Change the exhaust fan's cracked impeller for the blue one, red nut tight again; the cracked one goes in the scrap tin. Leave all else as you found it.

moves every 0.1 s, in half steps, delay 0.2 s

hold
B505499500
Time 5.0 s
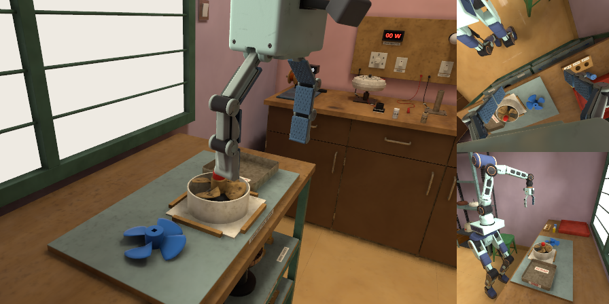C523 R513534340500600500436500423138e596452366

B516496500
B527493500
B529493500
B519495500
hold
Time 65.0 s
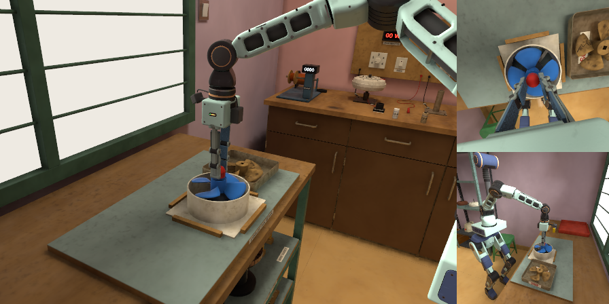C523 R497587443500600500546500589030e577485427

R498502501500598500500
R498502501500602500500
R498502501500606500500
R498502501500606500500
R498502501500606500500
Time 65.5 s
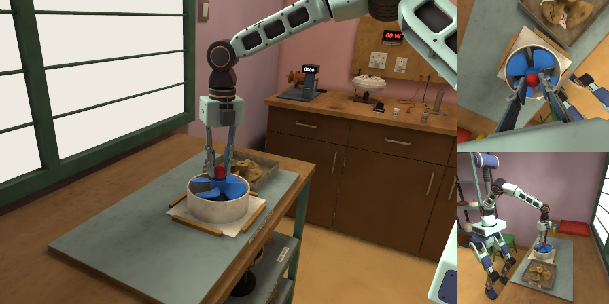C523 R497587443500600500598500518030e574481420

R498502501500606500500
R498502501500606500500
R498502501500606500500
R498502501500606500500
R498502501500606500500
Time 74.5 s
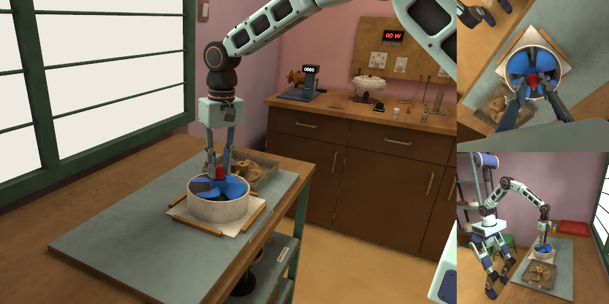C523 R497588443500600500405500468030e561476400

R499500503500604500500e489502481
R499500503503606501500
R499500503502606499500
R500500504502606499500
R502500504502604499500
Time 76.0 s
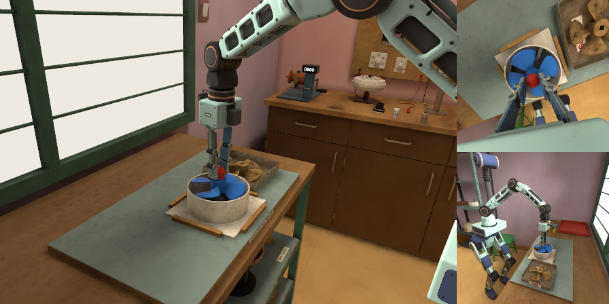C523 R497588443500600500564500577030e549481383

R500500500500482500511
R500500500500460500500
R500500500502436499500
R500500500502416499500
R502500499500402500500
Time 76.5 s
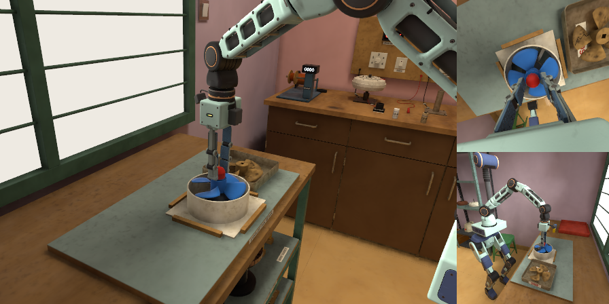C523 R497588443500600500541500591042e551480385

R502500499500396500500
R500500500500396500500
R500500500499396498500
R501500502499394498500
R500500500500396500500
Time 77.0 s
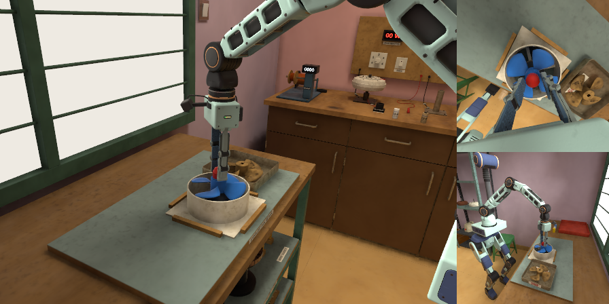C523 R497588443500600500448500585042e555478391

R500498500500396500500
R500500500500396500500
R498500501498396501500
R500500500500396500500
R500500500500396500500
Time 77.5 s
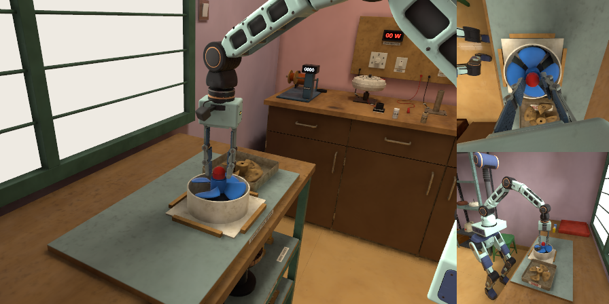C523 R497588443500600500400500502042e559477398

R500500500500394500500
R500500500500394500500
R500500500500396500500
R500500500500396500500
R500500500500396500500
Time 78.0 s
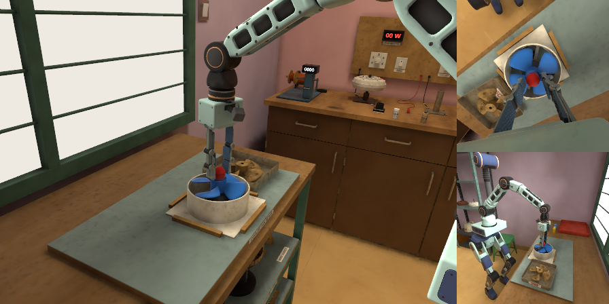C523 R497588443500600500444500417042e564476404

R502500499500396500500
R502500499500394500500
R500500500500396500500
R500502500500396500500
R500502500500394500500
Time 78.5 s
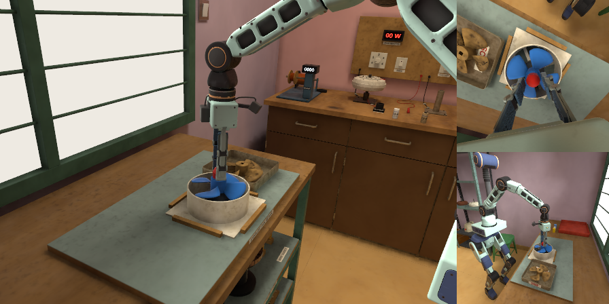C523 R497588443500600500539500408042e568477411

R500500500500394500500
R500500500502396499500
R500500500502396499500
R500500500500396500500e518516531
R500500500500396500500
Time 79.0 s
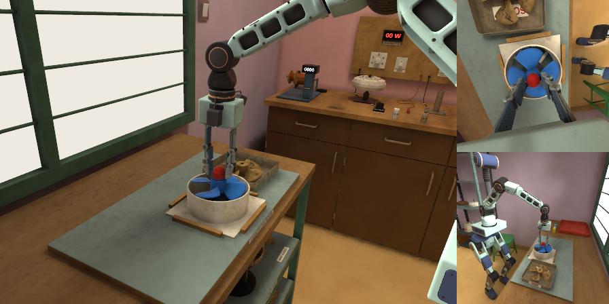C523 R497588443500600500599500484042e572480418

R500500500500394500500
R499500498500396500500
R500500500500400500500
R501502502500408500500
R500500500500428500500
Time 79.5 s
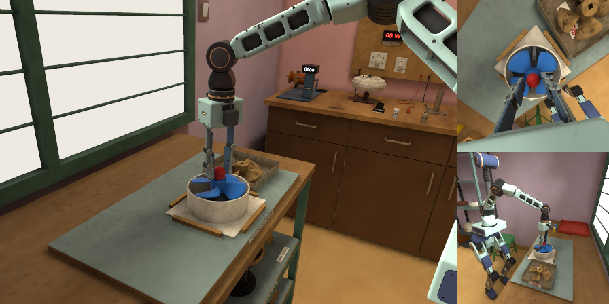C523 R497588443500600500568500573042e576484425

R500500500500454500483
R500500500500492500500
R500500500500530500500
R500500500500562500500
R500500500500586500500
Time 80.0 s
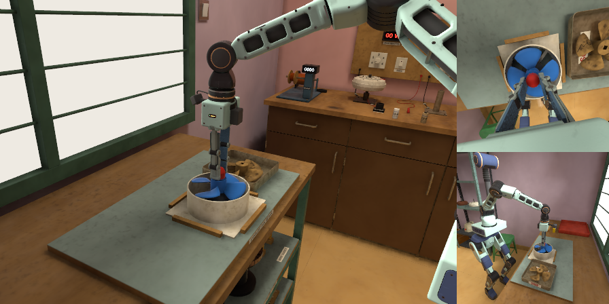C523 R497588443500600500547500588030e577485427

R500500500500600500493
R500500500500602500500
R500500500500604500500
R500500500500606500504
R500500500500606500500
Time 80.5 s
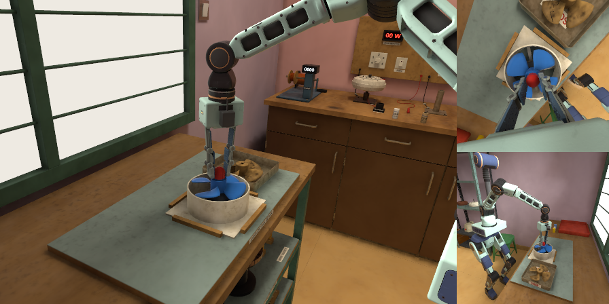C523 R497588443500600500598500518030e574481420

R498500501500604500500
R498500501500604500500
R498500501500606500500
R498500501500606500500
R498500501500606500500
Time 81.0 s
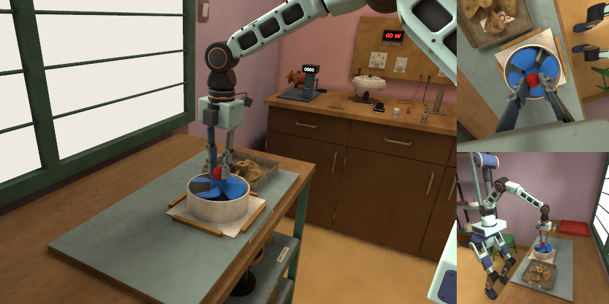C523 R497588443500600500568500427030e569478413

R498500501500604500500
R498500501500604500500
R498500501500606500500
R499500503500606500500
R499500503500606500500
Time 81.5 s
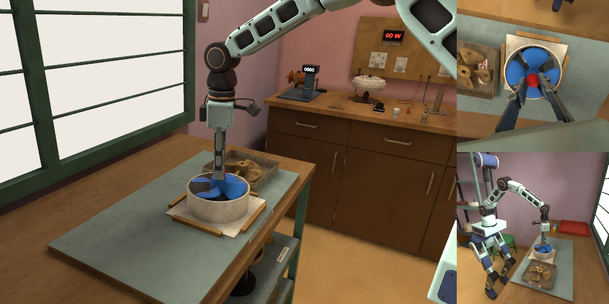C523 R497588443500600500475500403030e565477406

R499500503500604500500
R499500503500604500500
R499500503500606500500e489500481
R499500503500606500500
R499500503500606500500
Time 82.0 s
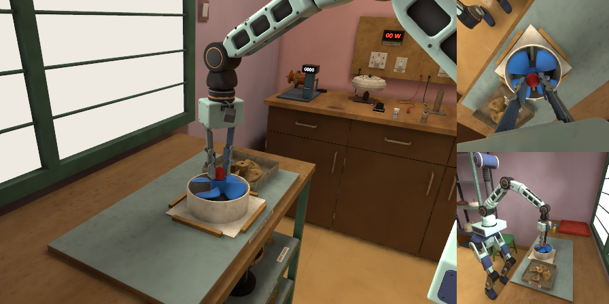C523 R497588443500600500405500468030e561477400

R499500503500606500500
R499500503502604499500
R499500503502604499500
R499500503500606500500
R499500503500606500500
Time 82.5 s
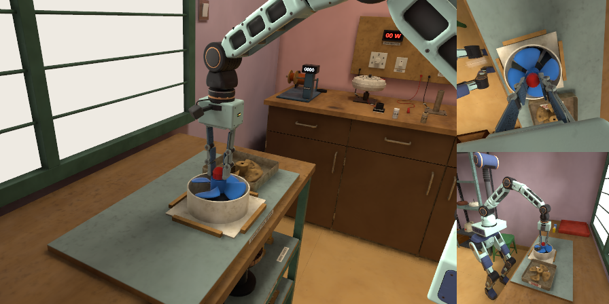C523 R497588443500600500422500562030e557477394

R499500503500604500500
R501500502500604500500
R501500502500604500500
R501500502500602500500
R501500502500594500500
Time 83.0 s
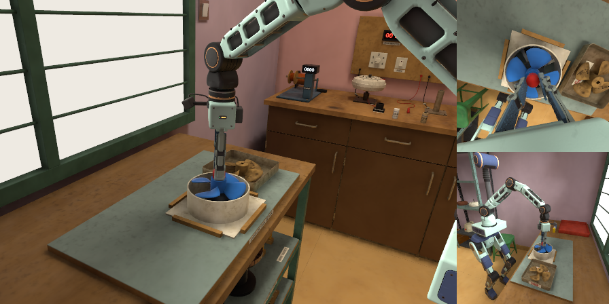C523 R497588443500600500510500600030e552479387

R501500502500572500500
R501500502500550500500
R501500502500526500500
hold
hold
